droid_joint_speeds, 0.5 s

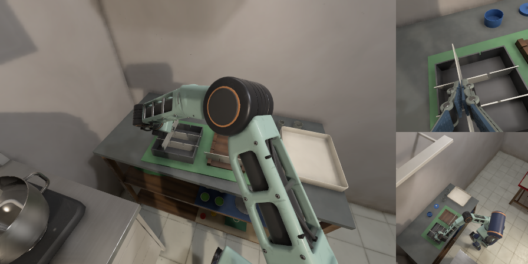R joints -50 53 32 81 102 -52 100, 393 605 119, 58 20 -79, 33 -95 1, 1. Torso joints 346. Base. Head 33 46. Camera -12 179 684, 58 38 -72, 55 -84 0

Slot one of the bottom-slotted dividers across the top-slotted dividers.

[-0.03, 0.09, -0.06, 0.01, -0.10, 0.06, 0.12, 1.00, 0.000, 0.000, 0.000, 0.000, 0.00, 0.00]
